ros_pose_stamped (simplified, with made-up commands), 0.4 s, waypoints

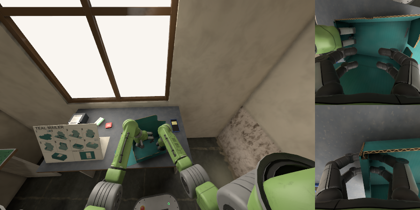R 469 -114 15, 0 0 -100, -15 99 0, 8, tips 18 -14 131, 18 10 131, -18 11 132, -18 -13 131. L 480 16 122, 5 -31 -95, -14 94 -32, 44, tips 18 30 131, 18 -30 131, -18 -30 131, -18 30 131. Base. Camera 113 -11 868, 70 -10 -71, -14 -99 0
right_pose: {position: {x: 0.4693, y: -0.1136, z: 0.0149}, orientation: {x: 0.074, y: -0.997, z: 0.002, w: 0.001}}
right_gripper: {position: 0.0080}
right_thumb: {thumb_x: 0.0182, thumb_y: -0.0135, thumb_z: 0.1313}
right_index: {index_x: 0.0184, index_y: 0.0105, index_z: 0.1309}
right_middle: {middle_x: -0.0184, middle_y: 0.0112, middle_z: 0.1316}
right_ring: {ring_x: -0.0184, ring_y: -0.0128, ring_z: 0.1305}
left_pose: {position: {x: 0.4805, y: 0.0155, z: 0.1219}, orientation: {x: -0.072, y: 0.984, z: -0.160, w: 0.015}}
left_gripper: {position: 0.0441}
left_thumb: {thumb_x: 0.0185, thumb_y: 0.0301, thumb_z: 0.1306}
left_index: {index_x: 0.0184, index_y: -0.0299, index_z: 0.1309}
left_middle: {middle_x: -0.0184, middle_y: -0.0298, middle_z: 0.1309}
left_ring: {ring_x: -0.0184, ring_y: 0.0299, ring_z: 0.1311}
base: {forward: 0.0000, left: 0.0000, turn_left: 0.000}

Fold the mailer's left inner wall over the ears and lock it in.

right_pose: {position: {x: 0.4654, y: -0.1324, z: 0.0140}, orientation: {x: 0.005, y: -1.000, z: 0.002, w: 0.002}}
right_gripper: {position: 0.0000}
right_thumb: {thumb_x: 0.0182, thumb_y: -0.0009, thumb_z: 0.1222}
right_index: {index_x: 0.0184, index_y: -0.0099, index_z: 0.1165}
right_middle: {middle_x: -0.0184, middle_y: -0.0106, middle_z: 0.1156}
right_ring: {ring_x: -0.0184, ring_y: 0.0078, ring_z: 0.1173}
left_pose: {position: {x: 0.4839, y: 0.0262, z: 0.1233}, orientation: {x: -0.005, y: 0.991, z: -0.137, w: 0.001}}
left_gripper: {position: 0.0445}
left_thumb: {thumb_x: 0.0185, thumb_y: 0.0302, thumb_z: 0.1310}
left_index: {index_x: 0.0184, index_y: -0.0298, index_z: 0.1309}
left_middle: {middle_x: -0.0184, middle_y: -0.0299, middle_z: 0.1308}
left_ring: {ring_x: -0.0184, ring_y: 0.0299, ring_z: 0.1313}
base: {forward: -0.0005, left: 0.0000, turn_left: 0.000}
